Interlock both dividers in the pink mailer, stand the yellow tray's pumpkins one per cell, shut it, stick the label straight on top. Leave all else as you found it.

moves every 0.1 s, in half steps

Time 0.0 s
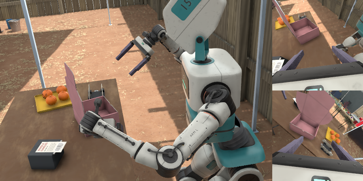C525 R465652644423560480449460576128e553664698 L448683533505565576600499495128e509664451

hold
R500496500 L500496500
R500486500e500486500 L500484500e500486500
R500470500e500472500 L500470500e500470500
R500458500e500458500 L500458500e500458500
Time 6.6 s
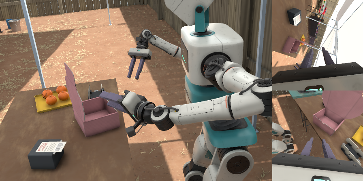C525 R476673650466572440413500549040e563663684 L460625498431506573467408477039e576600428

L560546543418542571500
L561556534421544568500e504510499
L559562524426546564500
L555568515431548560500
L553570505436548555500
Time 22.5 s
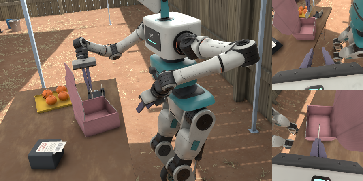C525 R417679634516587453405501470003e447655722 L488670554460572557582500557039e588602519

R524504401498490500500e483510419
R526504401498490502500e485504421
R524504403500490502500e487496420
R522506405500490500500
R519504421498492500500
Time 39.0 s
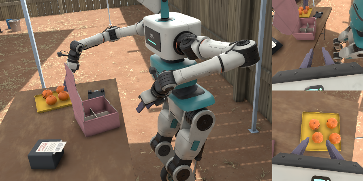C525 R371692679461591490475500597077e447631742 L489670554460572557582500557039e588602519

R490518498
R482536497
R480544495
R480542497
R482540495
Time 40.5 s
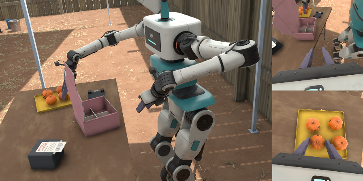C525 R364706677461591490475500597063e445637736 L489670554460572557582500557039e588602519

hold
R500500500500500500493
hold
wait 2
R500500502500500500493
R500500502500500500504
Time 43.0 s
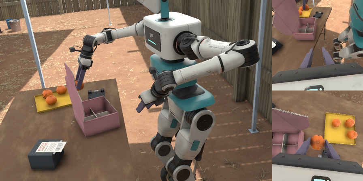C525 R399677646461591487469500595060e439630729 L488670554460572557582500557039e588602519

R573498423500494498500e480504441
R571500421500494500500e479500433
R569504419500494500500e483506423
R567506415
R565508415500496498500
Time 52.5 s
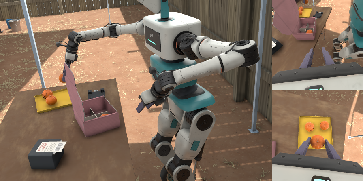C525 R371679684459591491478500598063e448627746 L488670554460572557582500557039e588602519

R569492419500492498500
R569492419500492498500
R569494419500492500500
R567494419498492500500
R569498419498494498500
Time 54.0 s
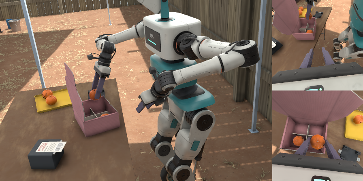C525 R426682620463591483459500591063e434634705 L489670554460572557582500557039e588602519

R521504475500498500500
R508500492
R502500500
hold
R498504500
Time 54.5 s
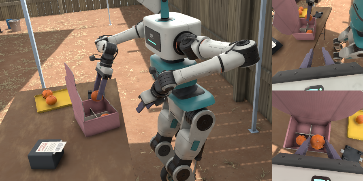C525 R427682618463591483459500591063e434635701 L488670554460572557582500557039e588602519

R500522500
R500542500
R500556502
R500560502
R500560500
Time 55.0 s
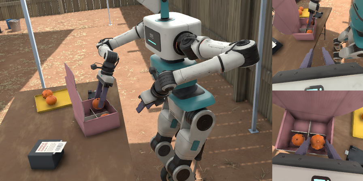C525 R427695618463591483459500591063e436640703 L488670554460572557582500557039e588602519

R500556498
R500544500
R500528500
R500520500
R502518500500500500510
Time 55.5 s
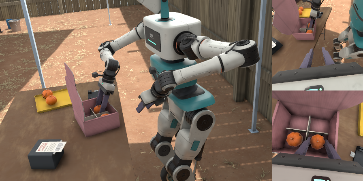C525 R427705618463591483459500591063e438645703 L489670554460572557582500557039e588602519

R500510500500500500508
hold
hold
R500500500
hold
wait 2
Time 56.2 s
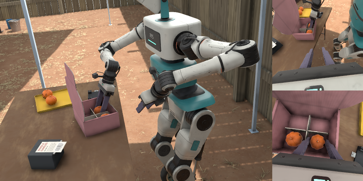C525 R427706618463591483459500591071e438646703 L489670554460572557582500557039e588602519

R500484500
R500464500
R500446500
R498436502
R492420508
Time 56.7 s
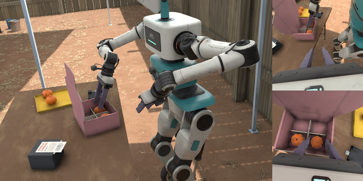C525 R427693618463591483459500591071e437641703 L489670554460572557582500557039e588602519

R481414521500502502505
R460436546498504504500
R441466568498504506500
R431484579498506506500e511480586
R429488579498506506500e515476585
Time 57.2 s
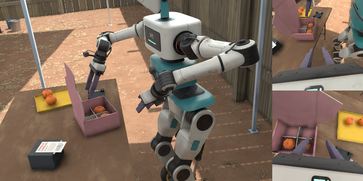C525 R413680634458589483462500593076e436633717 L488670554460572557582500557039e588602519

R427492579498506506500
R427496577498506506500
R423502573498506506500
R418508567498506508500
R414514561498506508500
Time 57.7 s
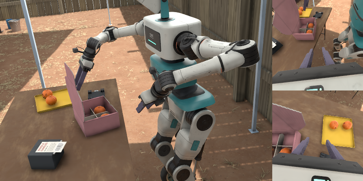C525 R392681654452586484467500594076e443630736 L489670554460572557582500557039e588602519

R410518553498506508500
R408524546498506508500
R405530540496508508500
R405536534496508508500
R409538525498506508500
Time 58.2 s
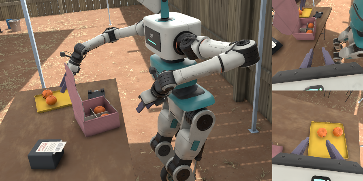C525 R366689665446583485473500596076e445632739 L489670554460572557582500557039e588602519

R425534517498504506500
R444526510498502504500
R470512505498502504500
hold
hold
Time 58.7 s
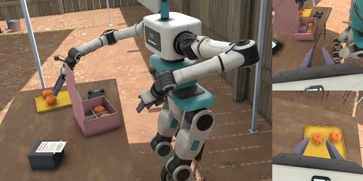C525 R356693668443581485475500597076e443635735 L489670554460572557582500557039e588602519

hold
hold
R488516498
R478532495e491506478
R474540491
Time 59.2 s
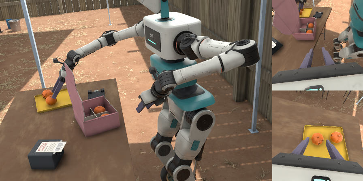C525 R353698667443581485475500597076e443635733 L488670554460572557582500557039e588602519

R474538491
R476538493
R476532495
R486518497
hold
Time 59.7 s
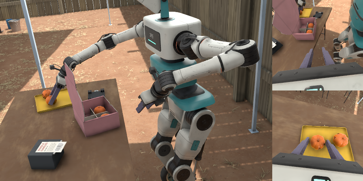C525 R348705665443581485475500597076e441639726 L488670554460572557582500557039e588602519

hold
R500500500500500500493
hold
R500500500
R500498500500500500493
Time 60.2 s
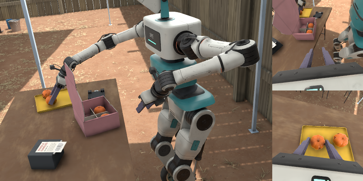C525 R348705665443581485475500597064e441639726 L489670554460572557582500557039e588602519

hold
R500500500500500500493
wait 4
R500474500
R500446500
R504420500
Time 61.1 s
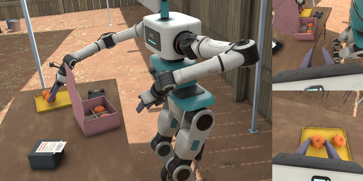C525 R348700665443581485475500597064e440637727 L488670554460572557582500557039e588602519

R514408497
R538410493500498500500
R562424486
R581446483502496500500
R593466480
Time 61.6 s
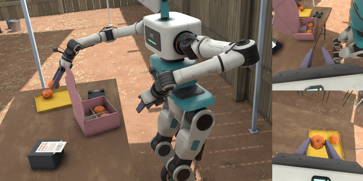C525 R360678663443580484473500596064e442629735 L489670554460572557582500557039e588602519

R599476478500496498500e513486530
R601478476500496498500
R599482468500494498500
R594486456500494498500
R588492443500496498500
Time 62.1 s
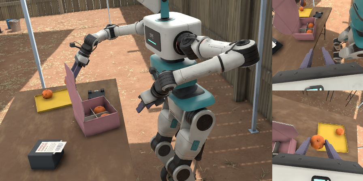C525 R387672655444581482469500595064e444628739 L489670554460572557582500557039e588602519

R581496431500496498500
R569502419500494500500
R559508410500494500500
R546514404500496498500e471512411
R536516403500496498500e476510407
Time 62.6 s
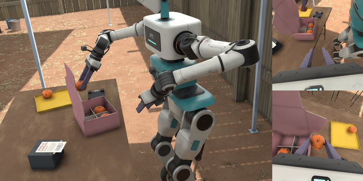C525 R405673633445581480465500594064e436631720 L488670554460572557582500557039e588602519

R530518401500494500500e484514403
R530518399e490514404
R530518399498496500500
R528516401498494500500
R528518401498494500500
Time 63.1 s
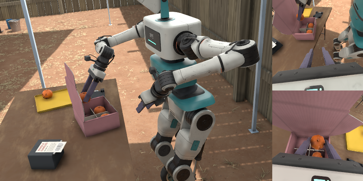C525 R413678605446581478461500592064e435634693 L489670554460572557582500557039e588602519

R528516405498496500500
R525514419500496500500
R518510439
R509504468498498502500
hold
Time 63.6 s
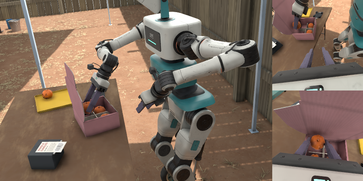C525 R418682586446581476459500591064e439635675 L489670554460572557582500557039e588602519

hold
hold
R500522500
R500544500
R498558502
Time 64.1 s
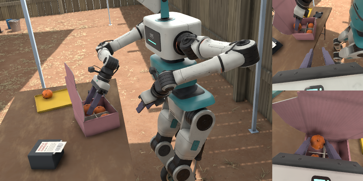C525 R418686586446581476459500591064e439638676 L489670554460572557582500557039e588602519

R498562502
R500562500
R502556500
R502542500
R500528500
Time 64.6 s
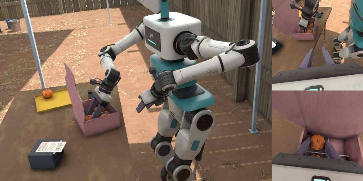C525 R418702587446581476459500591064e442645677 L488670554460572557582500557039e588602519

R500522500
R500518500500500500510
R500512500500500500508
hold
R502500500
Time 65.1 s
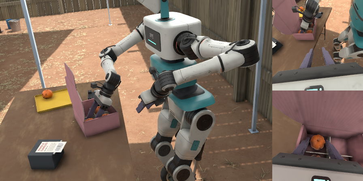C525 R418706587446581476459500591072e442647677 L489670554460572557582500557039e588602519

hold
hold
hold
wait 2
R500482500
R500462500
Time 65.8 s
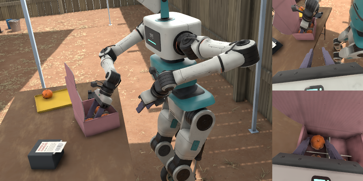C525 R418703586446581476459500591072e442646677 L488670554460572557582500557039e588602519

R498442500
R498428502
R495416518
R490414540500504500505
R481440571500506500500
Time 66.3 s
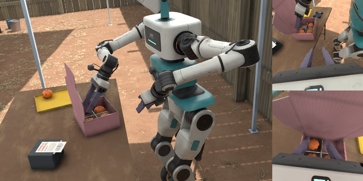C525 R417682592446580476460500592072e438638680 L489670554460572557582500557039e588602519

R474470593500508498500
R470486605500508498500e484486597
R470488609502508500500e490484598
R468490609502508500500
R466492607502510500500
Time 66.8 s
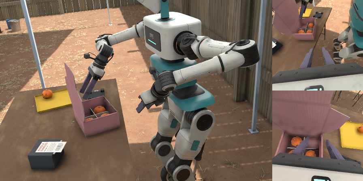C525 R408678622444581480467500594077e435634706 L489670554460572557582500557039e588602519

R462494604502510500500
R456498602500510500500
R448502598500510500500
R442504594502508500500
R435510589502508500500
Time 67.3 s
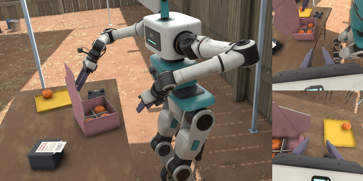C525 R395678648443581485475500597077e441632731 L488670554460572557582500557039e588602519

R429514585500510500500
R423518579500510500500
R419522573500508500500e519490535
R414526567500508500500e511492520
R412526565500508502500
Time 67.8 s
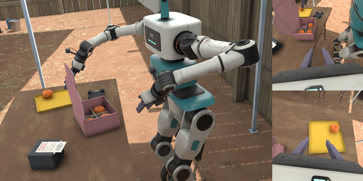C525 R373684669442581490483500599077e446630742 L489670554460572557582500557039e588602519

R414528563500508502500
R414526565500508500500
R412526563500510500500
R416526561500508502500
R430522551500506502500
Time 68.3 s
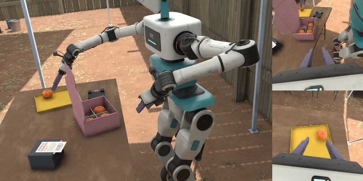C525 R349691687442581494490500600077e446631740 L488670554460572557582500557039e588602519

R447516538500506502500
R473508517
hold
hold
R500500498
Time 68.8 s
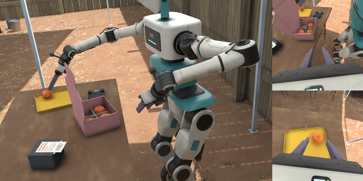C525 R344693690441581495492500600077e444632738 L489670554460572557582500557039e588602519

hold
R498502500
R488516498
R478532497
R474540497
R474538497
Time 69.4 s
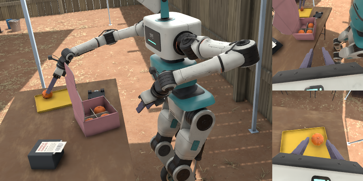C525 R340699690441581495492500600077e442634733 L488670554460572557582500557039e588602519

R474536499
R476532499
R486518499
hold
hold
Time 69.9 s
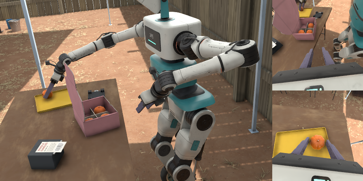C525 R335705689441581495492500600077e441637727 L488670554460572557582500557039e588602519

R500500500500500500493
hold
hold
hold
R500500500500500500493
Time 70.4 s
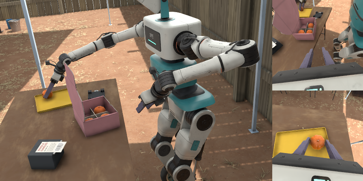C525 R335705689441581495492500600070e441637727 L489670554460572557582500557039e588602519

hold
R500500500500500500493
hold
hold
hold
R500474500500500500493
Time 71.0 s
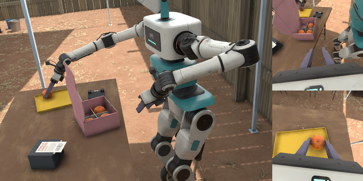C525 R335705689441581495492500600060e441637727 L488670554460572557582500557039e588602519

R500446498500500500504
R504416498
R516404493500498500500e501458528
R541412478500496500500e505458536
R567434463500494500500e516476541
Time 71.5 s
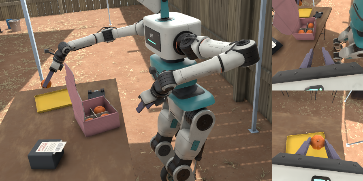C525 R340685687441581495491500600060e441628734 L488670554460572557582500557039e588602519

R582462455500492498500e520488539
R590480451500490498500
R596490448500490498500
R596492446500490498500
R594494444500490500500
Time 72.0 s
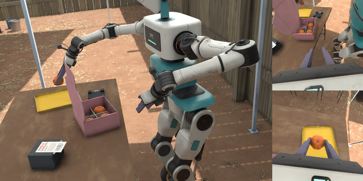C525 R364678674442581490482500598060e446627743 L488670554460572557582500557039e588602519

R592496440500490500500
R588496435500490498500
R583498425500490498500
R577500419500490498500
R571504413500490498500e472508449
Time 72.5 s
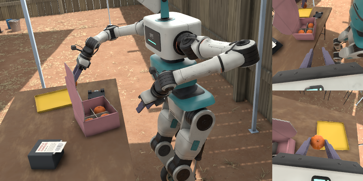C525 R387677655443581485474500596060e444629738 L488670554460572557582500557039e588602519

R561506410500490500500
R554506406500490500500
R546510400498490498500
R540512398498490500500
R536512399500490500500
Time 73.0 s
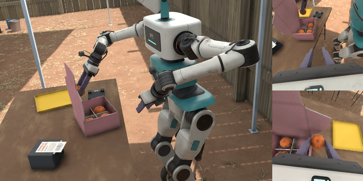C525 R402679629445581479465500594060e436633718 L488670554460572557582500557039e588602519

R532512401500490500500
R527510417498490500500e493502428
R520508437498492500500
R511502468
R504500490
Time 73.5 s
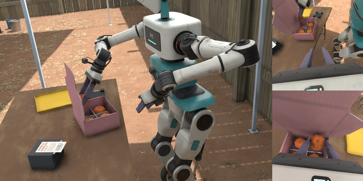C525 R408682609447581476458500591060e434635700 L489670554460572557582500557039e588602519

hold
hold
R500522500
R500544500
R500558500
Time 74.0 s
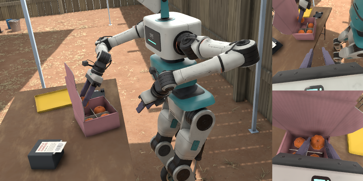C525 R408686609447581475458500591060e435637700 L489670554460572557582500557039e588602519

R500560500
R500560500
R502556500
R500544500
R500530500
